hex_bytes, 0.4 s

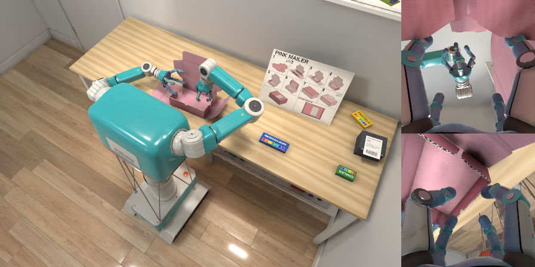R -46 1171 975, -16 99 2, -64 -8 -76, 49, tips 0 -31 123, 32 0 124, 0 32 123, -32 0 123. L -188 1201 1103, 86 4 -51, 34 69 63, 119, tips 0 66 123, 65 0 124, 0 -66 123, -66 0 123. Base. Camera 1322, -4 84 53, 100 5 0

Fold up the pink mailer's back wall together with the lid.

B496956526FF5A4A94D8380084F7E67918007D48007977D48758007D480080080080080080000B8008008008118007F6800800800800800800800800800
